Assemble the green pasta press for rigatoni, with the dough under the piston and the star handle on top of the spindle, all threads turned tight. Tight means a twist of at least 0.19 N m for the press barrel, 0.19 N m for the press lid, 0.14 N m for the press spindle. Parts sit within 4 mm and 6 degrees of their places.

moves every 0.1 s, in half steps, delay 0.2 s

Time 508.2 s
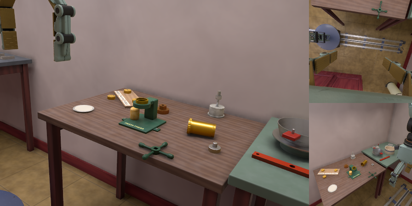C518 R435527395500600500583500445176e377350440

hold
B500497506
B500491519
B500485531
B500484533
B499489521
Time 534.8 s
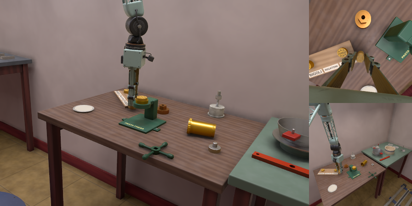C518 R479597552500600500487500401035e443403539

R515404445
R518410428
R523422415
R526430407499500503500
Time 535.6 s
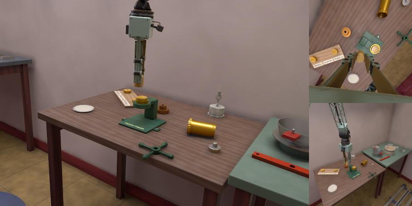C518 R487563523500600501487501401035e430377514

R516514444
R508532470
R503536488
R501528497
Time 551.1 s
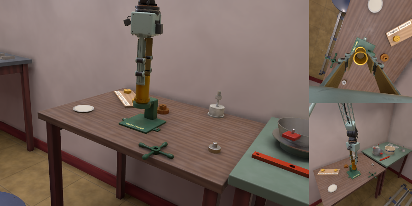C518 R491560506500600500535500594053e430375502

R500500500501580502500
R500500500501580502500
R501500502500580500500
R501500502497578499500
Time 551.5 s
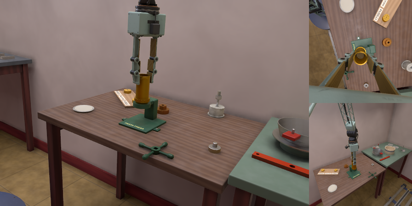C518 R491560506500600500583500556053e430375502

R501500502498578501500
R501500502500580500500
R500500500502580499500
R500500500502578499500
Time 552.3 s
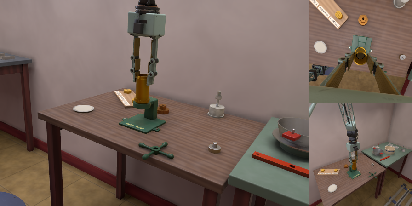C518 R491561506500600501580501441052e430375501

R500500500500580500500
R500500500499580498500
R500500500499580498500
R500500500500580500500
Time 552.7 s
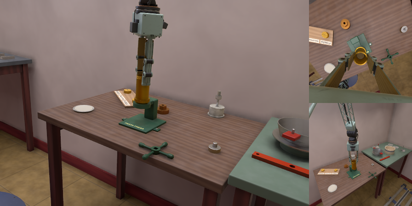C518 R491561506499600500531500405052e430376502

R500500500500578500500
R500500500500580500500
R500500500500580500500
R500500500500580500500
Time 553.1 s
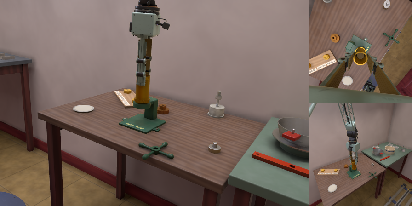C518 R491561506500600500471500404052e430375502

R500500500500580500500
R500500500500580500500
R500500500500578500500
R500500500500580500500
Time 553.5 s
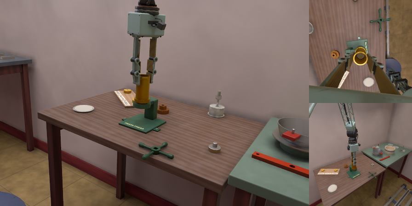C518 R491561506500600500420500439052e430375502

R500500500500580500500
R502500499500580500500
R502500499500580500500
R500500500500578500500
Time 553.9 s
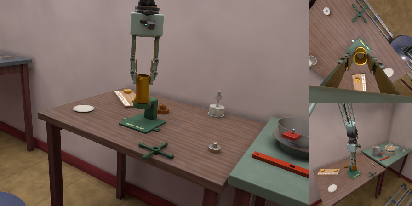C518 R491561506500600500401500489052e430375502

R500500500500578500500
R500500500500580500500
R502500499500580500500
R502500499500580500500
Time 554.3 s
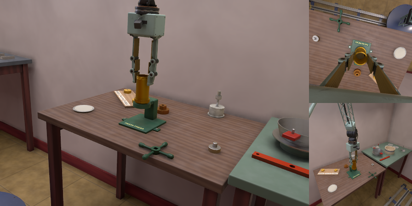C518 R491561506500600500416500555052e430375502

R502500499500576500500
R500500500500562500500
R500500500500544500512
R500500500500522500500
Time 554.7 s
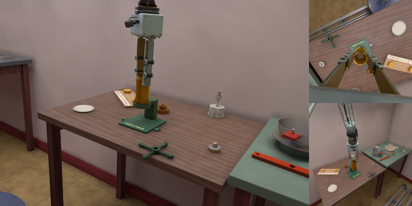C518 R491561506500600500461500592052e430376502

hold
R500500500500500500500
hold
hold
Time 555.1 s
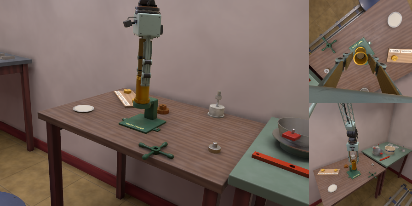C518 R491561506500600500475500597064e430376502

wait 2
R500500500500474500500
R500500500500446500500
R500500500500430500500
R500500500500424500500
R500500500500422500500
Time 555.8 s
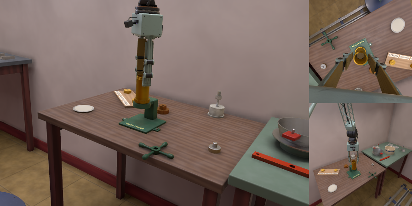C518 R491561506500600500456500590064e430376502

R500500500500422500500
R500500500500422500500
R502500499501422502500
R502500499501420502500
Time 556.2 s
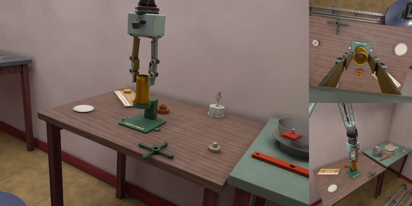C518 R491561507500600500413500550064e430376502

R500500500500422500500
R498500501500422500500
R498500501500422500500
R500500500500422500500
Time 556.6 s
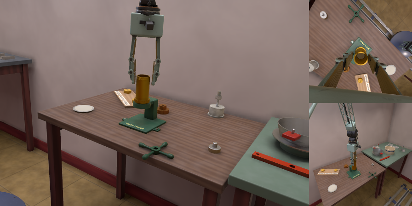C518 R491561506500600500400500491064e430376502

R500500500500422500500
R500500500500422500500
R500500500500422500500
R500500500500422500500
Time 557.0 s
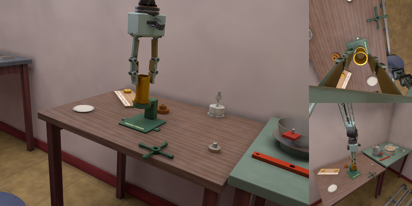C518 R491561507500600500418500442064e430376502

R500500500500422500500
R502500499500422500500
R500500500500422500500
R500500500500422500500
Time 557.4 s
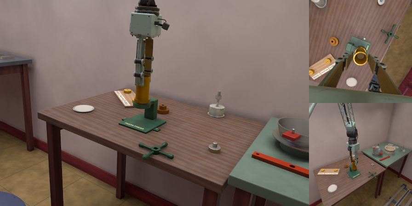C518 R491561507500600500473500404064e430376502

R500500500500422500500
R500500500500424500500
R500500500500436500500
R500500500500452500479
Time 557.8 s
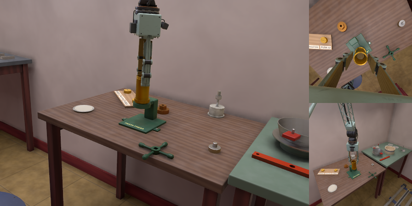C518 R491561507500600500533500406064e430376502

R500500500500474500500
hold
hold
hold
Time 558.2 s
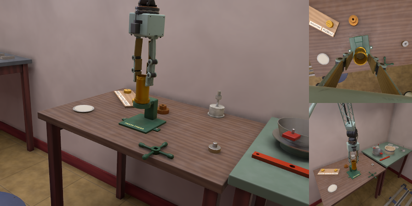C518 R491561507500600500565500424062e430376502

R500500500500500500500
R500500500500504500500
R500500500500526500500
R500500500500552500500
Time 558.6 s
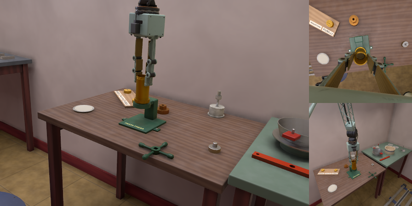C518 R491561507500600500566500424053e430376502

R500500500500568500500
R500500500500576500500
R500500500500578500500
R500500500500578500500
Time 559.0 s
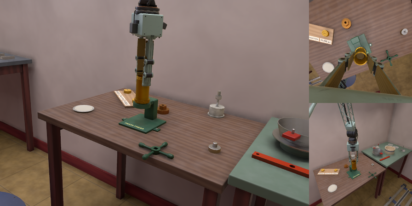C518 R491561507500600500536500407053e430376502

R500500500500578500500
R500500500500578500500
R500500500500578500500
R500500500500578500500
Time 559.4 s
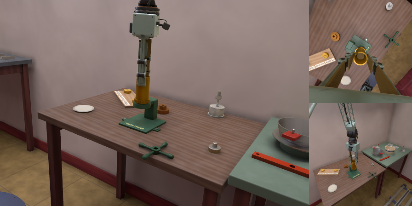C518 R491561506500600500476500403053e430376502

R500500500500578500500
R500500500500578500500
R500500500500578500500
R500500500500578500500
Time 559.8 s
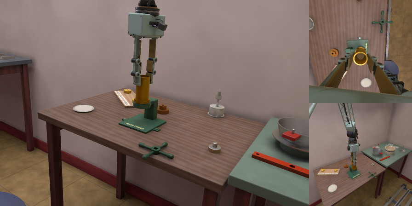C518 R491561506500600500430500428053e430376502

R500500500500578500500
R501500502500578500500
R501500502500578500500
R501500502500578500500
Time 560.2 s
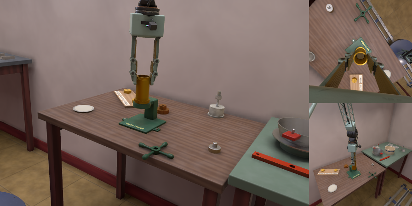C518 R491562506500600500401500488053e431376502

R500500500500578500500
R500500500502578499500
R500500500502578499500
R502500499500578500500
